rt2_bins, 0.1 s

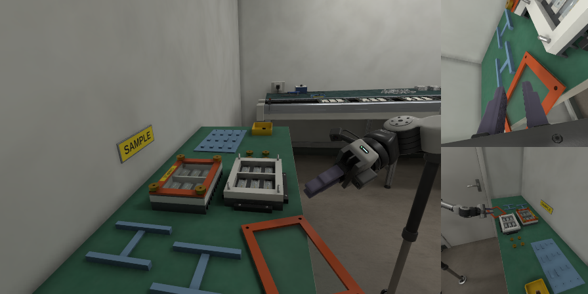R 690 171 86, 90 21 -38, -18 -61 -78, 22. Base. Camera 868 574 346, 0 -93 -36, -100 2 -6

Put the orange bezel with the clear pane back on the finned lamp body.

0 122 141 124 155 118 117 204 128 128 128
